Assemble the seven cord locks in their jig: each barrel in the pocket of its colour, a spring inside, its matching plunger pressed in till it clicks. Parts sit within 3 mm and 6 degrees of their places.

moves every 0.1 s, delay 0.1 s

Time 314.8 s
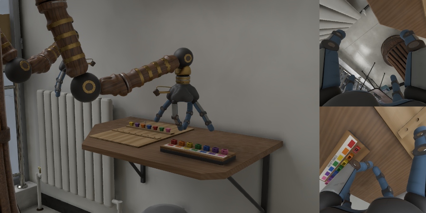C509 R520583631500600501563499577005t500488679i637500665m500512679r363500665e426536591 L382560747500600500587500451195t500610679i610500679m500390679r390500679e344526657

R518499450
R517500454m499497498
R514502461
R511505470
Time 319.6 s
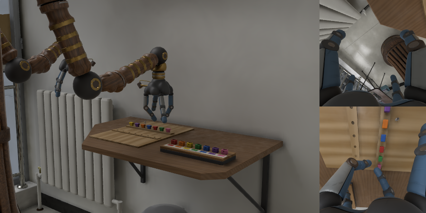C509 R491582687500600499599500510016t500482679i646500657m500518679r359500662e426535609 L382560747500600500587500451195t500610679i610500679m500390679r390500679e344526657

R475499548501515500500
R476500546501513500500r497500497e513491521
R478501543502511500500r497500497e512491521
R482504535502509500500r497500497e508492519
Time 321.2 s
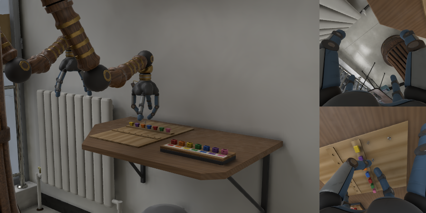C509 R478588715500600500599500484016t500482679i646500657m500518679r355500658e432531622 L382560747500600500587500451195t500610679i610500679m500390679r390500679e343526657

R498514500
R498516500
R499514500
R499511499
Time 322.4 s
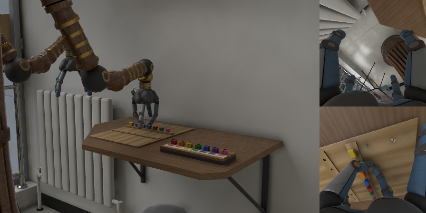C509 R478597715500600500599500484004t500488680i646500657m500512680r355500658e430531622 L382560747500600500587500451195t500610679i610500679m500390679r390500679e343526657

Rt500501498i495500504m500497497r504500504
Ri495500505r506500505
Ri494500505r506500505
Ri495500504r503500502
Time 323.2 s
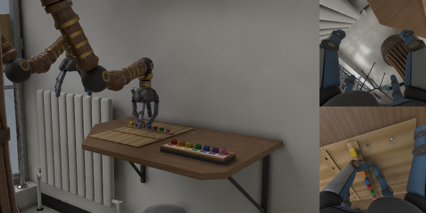C509 R478593715500600500599500484005t500488679i637500665m500512678r363500664e430531622 L382560747500600500587500451195t500610679i610500679m500390679r390500679e343526657

R512468475500499500500
R519476462500496500500e501504482
R523487453500492500500e499506478
R526495450499490500500
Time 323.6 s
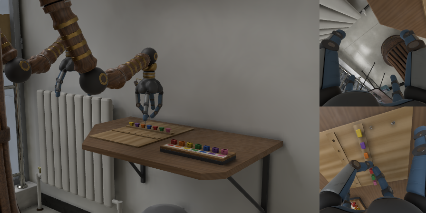C509 R484583702500600501599500488005t500488679i637500665m500512678r363500664e429533617 L382560747500600500587500451195t500610679i610500679m500390679r390500679e343526657

R526499450499489500500
R526499450499488500500
R525500450499487500500
R525500450499486500500
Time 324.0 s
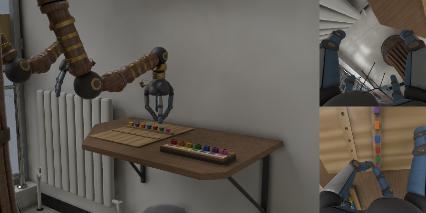C509 R497582678500600501600500509005t500488679i637500665m500512678r363500664e425536606 L382560747500600500587500451195t500610679i610500679m500390679r390500679e344526657

R525500449499485500500
R526499450499484499500
R525499450499484499500
R525499450499484500500e506498485
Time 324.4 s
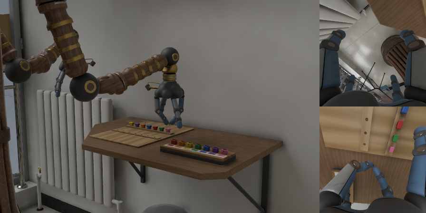C509 R508583656500600501595500532005t500488679i637500665m500512678r363500664e423537600 L382560747500600500587500451195t500610679i610500679m500390679r390500679e344526657

R525499450499484500500e509497484
R525499450499485499500
R525499451499485499500
R525498451499485500500
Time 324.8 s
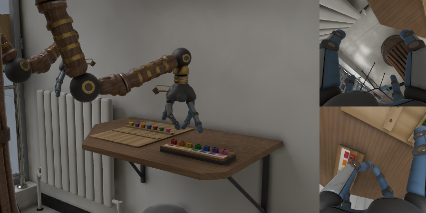C509 R517583637500600501586500551005t500488679i637500665m500512678r363500664e425537595 L382560747500600500587500451195t500610679i610500679m500390679r390500679e344526657

R525498451499486500500
R525499450500487500500
R524499451500488499500
R523499453499489499500
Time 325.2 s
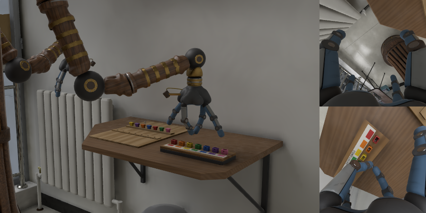C509 R530583612500600501571500570005t500488679i637500665m500512678r363500664e431534587 L383560747500600500587500451195t500610679i610500679m500390679r390500679e344526657

R520501460499491499500e516492482
R516504468500494499500
R510506478500497499500t500502499m500498499
R504506490
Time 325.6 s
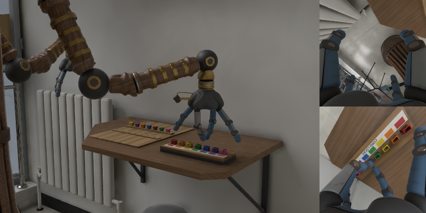C509 R537585598500600501564499577005t500488679i637500665m500512678r363500664e435532581 L382560747500600500587500451195t500610679i610500679m500390679r390500679e344526657

R500505497499500500500
R499502499
hold
hold
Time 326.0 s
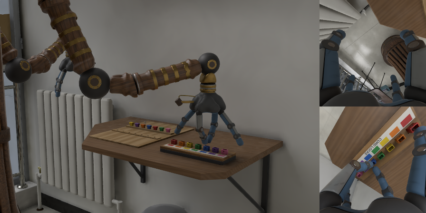C509 R537587597500600500564500577005t500488679i637500665m500512679r363500664e436531580 L382560747500600500587500451195t500610679i610500679m500390679r390500679e344526657

hold
R499501500
R498503500
R498504500
R499504500
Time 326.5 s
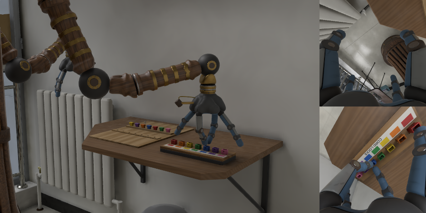C509 R537588597500600500564500577005t500488679i637500665m500512679r363500664e435532581 L382560747500600500587500451195t500610679i610500679m500390679r390500679e344526657

R499503500
Rm500499499
R498499499t500501500m500499500
Rt500499500m500501500
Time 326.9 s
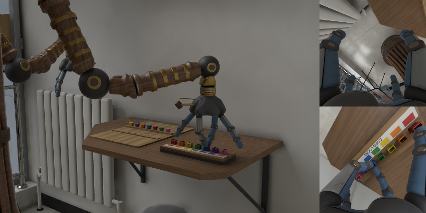C509 R537589597500600500564500577005t500488679i637500665m500513679r363500664e435532581 L382560747500600500587500451195t500610679i610500679m500390679r390500679e344526657

Rt500498500m500501500
Rt500497500m500502500
R499499500t500498500
Ri503500498m500501500r497500498
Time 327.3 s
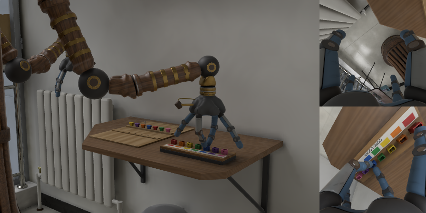C509 R537589597500600500564500577010t500485679i637500665m500515679r363500664e435532581 L382560747500600500587500451195t500610679i610500679m500390679r390500679e344526657

Ri506500495r494500496
Ri507500495r494500495
Ri506500495m500501500r495500496
hold
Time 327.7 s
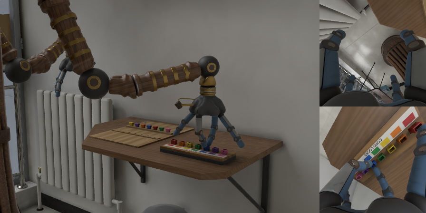C509 R537589597500600500564500577010t500485679i644500659m500515679r356500660e435532581 L382560747500600500587500451195t500610679i610500679m500390679r390500679e344526657

R499498500t500497500m500503500r498500498
R498492500i501500499
R496486503r499500499
R489484516r496500496
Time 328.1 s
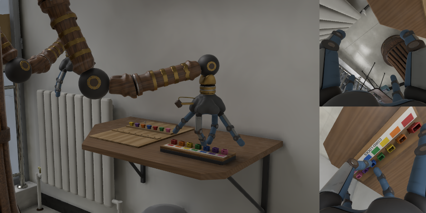C509 R537586598500600500564500577015t500482679i646500658m500517679r357500661e435532581 L382560747500600500587500451195t500610679i610500679m500390679r390500679e344526657

R481485530
R474490541500501500500
R472495546500503500500
R471498547500506500500r498500498
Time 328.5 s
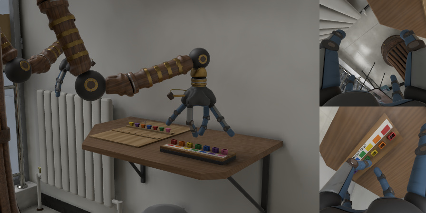C509 R528582614500600500565500576016t500482679i646500658m500518679r357500660e429535587 L382560747500600500587500451195t500610679i610500679m500390679r390500679e344526657

R471499547500508500500
R471500547501508501500r496500496
R471500547501509501500
R471499547500510500500e494502510
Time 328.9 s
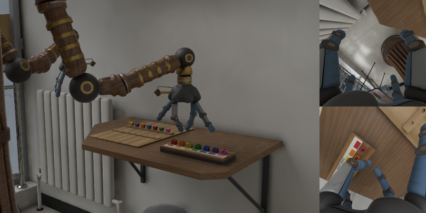C509 R517582633500600500573500568016t500482679i646500658m500518679r357500661e424537593 L382560747500600500587500451195t500610679i610500679m500390679r390500679e344526657

R470499547500510500500r497500497
R471499547501511500500
R471499547501511500500
R471499547501511500500r497500497
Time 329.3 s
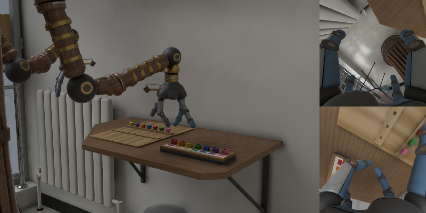C509 R506582654500600499584500555016t500482679i646500658m500518679r358500661e421538598 L382560747500600500587500451195t500610679i610500679m500390679r390500679e344526657

R471499547501512500500
R471499547501512500500r497500497
R471498547501511500500r497500497
R471498547501511500500r497500497
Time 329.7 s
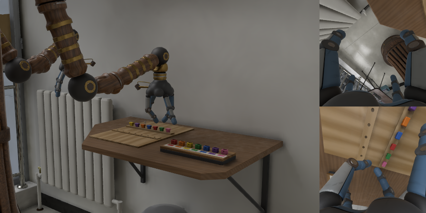C509 R494582675501600499592500539016t500482679i646500658m500518679r360500662e421538603 L382560747500600500587500451195t500610679i610500679m500390679r390500679e344526657

R471499547501512500500r497500497e513494515
R471499547501511501500r494500494
R472499546501510501500
R471499547501510500500
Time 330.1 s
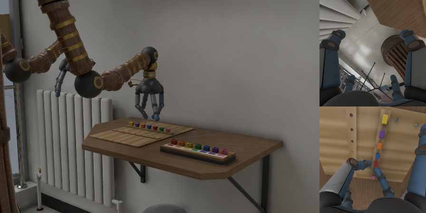C509 R480582699500600499598500520016t500482679i646500658m500518679r361500663e427535612 L382560747500600500587500451195t500610679i610500679m500390679r390500679e343526657

R471499547501509500500
R472499545501508500500
R474501541501507500500
R479504534501505500500
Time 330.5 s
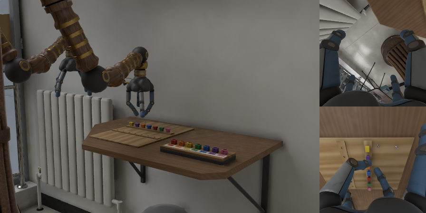C509 R469583719500600499600500507016t500482679i646500658m500518679r360500663e431531624 L382560747500600500587500451195t500610679i610500679m500390679r390500679e343526657

R484506526502503500500
R491507514
R496508504e504498502
Re504499500
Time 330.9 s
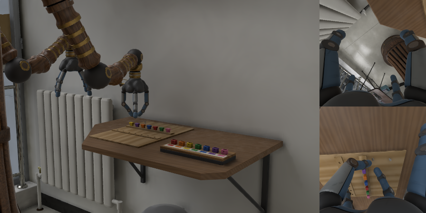C509 R465586726500600500600500504016t500482679i646500658m500518679r360500663e431529628 L382560747500600500587500451195t500610679i610500679m500390679r390500679e343526657

R500501499
hold
hold
hold
R499504499
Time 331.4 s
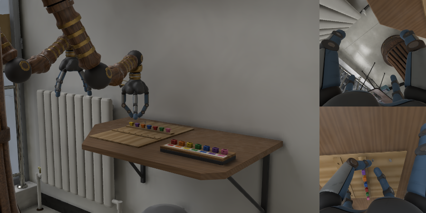C509 R465587726500600500600500505016t500482679i646500658m500518679r360500663e432529628 L382560747500600500587500451195t500610679i610500679m500390679r390500679e343526657

R499510499
R499515500
R499516500
R499514499
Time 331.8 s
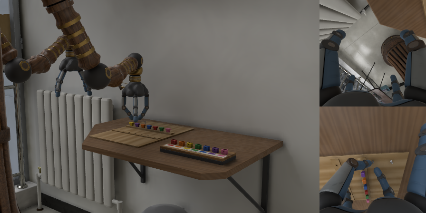C509 R465592727500600500600500505016t500482679i646500658m500518679r360500663e431529628 L382560747500600500587500451195t500610679i610500679m500390679r390500679e343526657

R499511499
R499507499
R498503500t500503500m500497500
R498501500t500505500m500495500
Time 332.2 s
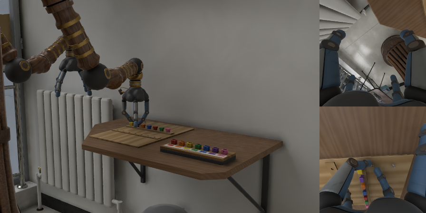C509 R465597726500600500600500505016t500482679i646500658m500518679r360500663e430530628 L382560747500600500587500451195t500610679i610500679m500390679r390500679e343526657

R499501500t500505500m500495500
Rt500505500m500495500
Rt500505500m500495500
Rt500501499m500499499
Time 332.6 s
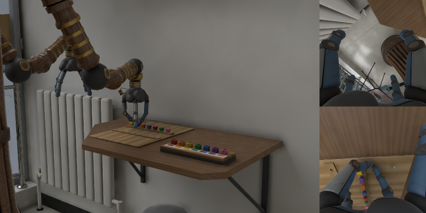C509 R465597727500600500600500505006t500487679i646500658m500513679r360500663e430530628 L382560747500600500587500451195t500610679i610500679m500390679r390500679e343526657

Rt500502498i497500503m500497497r496500496
Ri495500505r497500498
Ri494500505m500496498r498500498
R499498499i498500502r498500498
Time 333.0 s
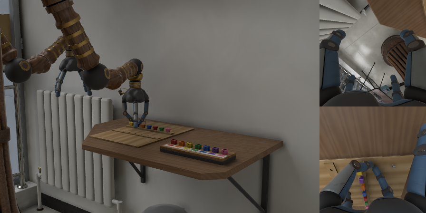C509 R465597727500600500600500505004t500489678i643500661m500513678r359500663e430530628 L382560747500600500587500451195t500610679i610500679m500390679r390500679e343526657

R499493499i499500501r501500500
R500485498i498500501r504500503
R504473491i499500500
R509465482
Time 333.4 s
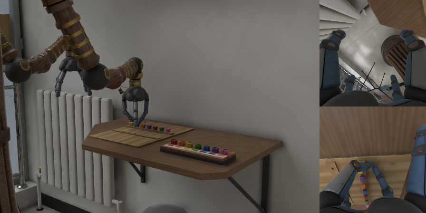C509 R465593726500600500600500505004t500488679i639500663m500512679r361500663e430530627 L383560747500600500587500451195t500610679i610500679m500390679r390500679e343526657

R518471469500499500500i498500502
R524481459499497500500e501505478
R527491453499495500500e499506476
R529497451499494500500i499500500
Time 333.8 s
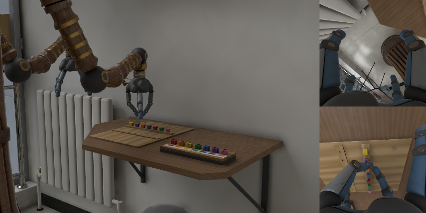C509 R474582712501600501600499508004t500488679i638500664m500512679r363500665e429533617 L382560747500600500587500451195t500610679i610500679m500390679r390500679e343526657

R529500451499493500500i501500499
R528500452499492500500i501500499
R528500452499491500500i499500500
R529499451499490500500
